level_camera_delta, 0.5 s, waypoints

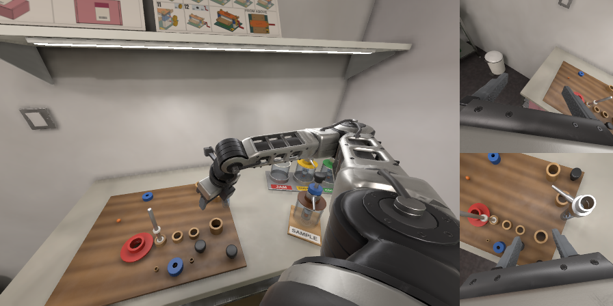R -56 355 351, -28 91 30, 70 -2 72, 62. L -470 202 2, -49 54 68, 81 -1 59, 110. Base. Head -48 29. Camera 1370, 0 48 88, 100 0 0

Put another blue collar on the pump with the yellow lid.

R410572386497478500500 L500500500 B500500500
